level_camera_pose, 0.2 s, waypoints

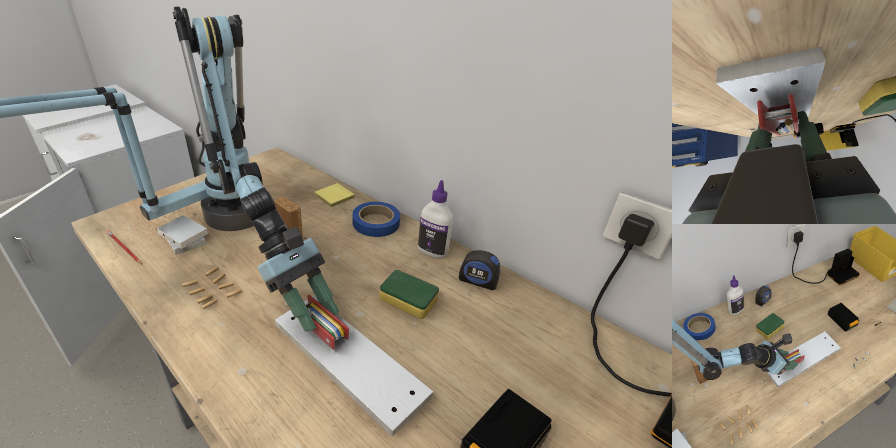R -41 548 517, 47 71 -53, 75 1 67, 40. Camera 596, -1 57 82, 100 2 0
R490637379547571447575501567040

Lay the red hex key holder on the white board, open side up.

R490638379547571448574500567000
